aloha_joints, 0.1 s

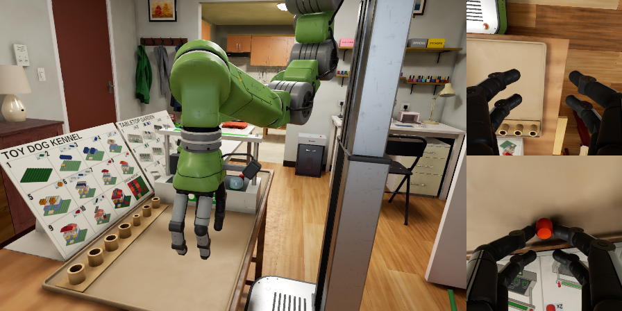R joints -8 6 29 43 154 76 86, 574 -146 29, 25 -4 -97, 14 99 0, 21, tips 18 -18 146, 18 19 146, -18 19 147, -18 -19 147. L joints 69 -19 61 65 52 -137 -105, 223 559 197, 0 0 -100, -4 100 0, 60, tips 18 38 146, 18 -38 146, -18 -38 146, -18 38 146. Torso joints 829. Base. Camera 87 928 453, 22 -93 -29, -97 -24 3
[1.198, -0.324, 1.058, 1.134, 0.900, -2.384, -1.831, 0.48, 0.018, 0.038, 0.146, 0.018, -0.038, 0.146, -0.018, -0.038, 0.146, -0.018, 0.038, 0.146, -0.140, 0.105, 0.508, 0.753, 2.690, 1.327, 1.503, 0.17, 0.018, -0.018, 0.146, 0.018, 0.019, 0.146, -0.018, 0.019, 0.147, -0.018, -0.019, 0.147, 0.829, 0.000, 0.000, 0.000]

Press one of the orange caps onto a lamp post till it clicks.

[1.198, -0.324, 1.058, 1.134, 0.900, -2.384, -1.832, 0.48, 0.018, 0.038, 0.146, 0.018, -0.038, 0.146, -0.018, -0.039, 0.146, -0.018, 0.039, 0.146, -0.140, 0.104, 0.508, 0.753, 2.689, 1.327, 1.503, 0.11, 0.018, -0.014, 0.146, 0.018, 0.015, 0.146, -0.018, 0.014, 0.147, -0.018, -0.014, 0.147, 0.829, 0.000, 0.000, 0.000]
